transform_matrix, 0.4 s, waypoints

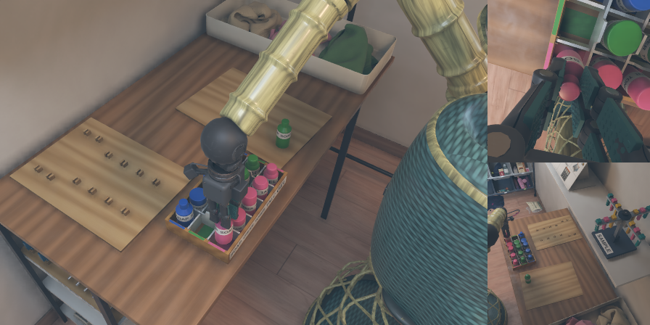R 437 343 941, 0 0 -100, 16 -99 0, 19. Camera 58 753 1726, 42 -53 -74, -76 -65 3
matrix: 0.986 0.165 0.000 0.437 0.165 -0.986 0.001 0.343 0.000 -0.001 -1.000 0.941; gripper: 0.019

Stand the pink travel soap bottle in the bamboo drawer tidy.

matrix: 0.986 0.165 0.000 0.437 0.165 -0.986 0.004 0.343 0.000 -0.004 -1.000 0.909; gripper: 0.015
